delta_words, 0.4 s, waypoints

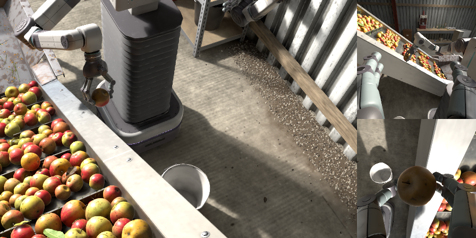R -160 1280 956, 19 83 -53, -81 -17 -56, 60, tips 0 -39 145, 12 37 146, -12 39 146. L 245 991 1241, -91 13 -40, -40 3 92, 126, tips 0 75 145, 12 -74 147, -12 -74 147. Camera 2358, 8 82 56, 99 -10 0

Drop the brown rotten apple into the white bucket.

R right 77 down 54 away 33 tipaway 1 ccw 2 tipright 3 close 14t500509499i500492499m500494499 L right 0 tipaway 0
